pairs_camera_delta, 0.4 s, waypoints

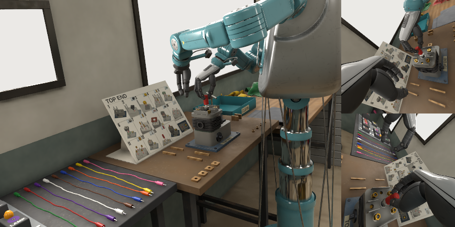R 151 -75 1270, 5 97 25, -99 8 -10, 9, tips 15 33 124, 25 57 125, 7 58 125. L 55 -80 1129, 10 96 26, 21 24 -95, 29, tips 16 -25 124, 24 -69 125, 6 -68 125. Base. Camera 498, -10 -96 -26

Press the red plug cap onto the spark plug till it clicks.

R: position x=+1 y=+5 z=+1 rotation rx=+0.1 ry=+0.1 rz=-0.6 grip=+3 thumb thumb_x=-1 thumb_y=-2 thumb_z=+0 index index_x=-1 index_y=+2 index_z=+0 middle middle_x=-2 middle_y=+1 middle_z=+0 | L: position x=-1 y=+0 z=+0 rotation rx=+0.0 ry=+0.0 rz=-0.1 thumb thumb_x=+0 thumb_y=+0 thumb_z=+0 index index_x=+0 index_y=+0 index_z=+0 middle middle_x=+0 middle_y=+0 middle_z=+0 | base forward=+0 left=+0 turn_left=+0.0
